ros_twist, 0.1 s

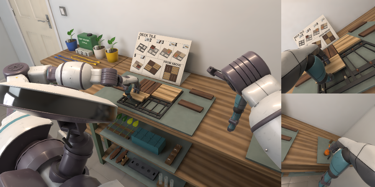R 644 -264 277, 0 0 -100, 97 -26 0, 119, tips 21 -14 152, 30 130 154, 6 130 155. L 705 363 58, 20 4 -98, -97 -15 -21, 39, tips 21 -26 154, 30 -86 155, 5 -86 155. Base. Camera 56 -382 753, 56 59 -57, 70 -72 -6

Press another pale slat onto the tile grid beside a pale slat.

right_twist: {linear: {x: 0.000, y: 0.000, z: 0.000}, angular: {x: 0.00, y: 0.00, z: 0.00}}
right_gripper: {position: 0.119}
right_thumb: {thumb_x: 0.000, thumb_y: 0.000, thumb_z: 0.000}
right_index: {index_x: 0.000, index_y: 0.000, index_z: 0.000}
right_middle: {middle_x: 0.000, middle_y: 0.000, middle_z: 0.000}
left_twist: {linear: {x: 0.000, y: 0.000, z: 0.000}, angular: {x: 0.00, y: 0.00, z: 0.00}}
left_gripper: {position: 0.024}
left_thumb: {thumb_x: 0.000, thumb_y: 0.000, thumb_z: 0.000}
left_index: {index_x: 0.000, index_y: 0.000, index_z: 0.000}
left_middle: {middle_x: 0.000, middle_y: 0.000, middle_z: 0.000}
cmd_vel: {linear: {x: 0.000, y: 0.000}, angular: {z: 0.00}}
